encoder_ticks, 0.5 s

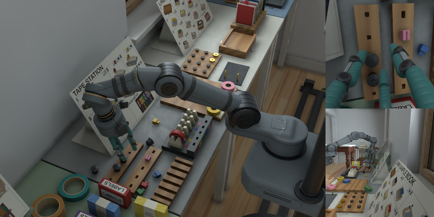R joints -6 -23 53 57 -35 102 -132, 579 199 75, -20 -18 -96, -74 -62 26, 48. Torso joints 667. Base. Camera -16 1084 1232, 33 -67 -67, -90 -44 -1
1981,1784,2654,2697,1650,3210,544,48,667,0,0,2048

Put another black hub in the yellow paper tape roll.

1994,1768,2653,2717,1667,3174,564,48,667,0,0,2048
